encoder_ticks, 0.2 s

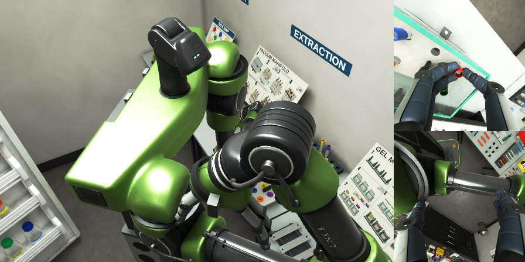R joints 13 92 124 9 105 -8, 210 -268 1637, 0 0 -100, 100 0 0, 126, tips 0 -75 146, 12 74 147, -12 74 147. L joints 81 0 94 -51 -87 -97, 31 625 913, -20 5 -98, -94 27 20, 4, tips 0 12 145, 12 -10 145, -12 -9 146. Torso joints 768. Base. Camera 290 -540 2148, -26 66 -71, 95 30 -7
2201,3094,3459,2149,3238,1956,126,0,-75,146,12,74,147,-12,74,147,2970,2044,3115,1466,1057,944,4,0,12,145,12,-10,145,-12,-9,146,768,0,0,2048

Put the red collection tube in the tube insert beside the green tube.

2201,3095,3459,2149,3238,1956,126,0,-75,146,12,74,147,-12,74,147,2970,2043,3114,1463,1061,944,0,0,-1,139,12,-1,141,-12,-2,143,768,0,0,2048
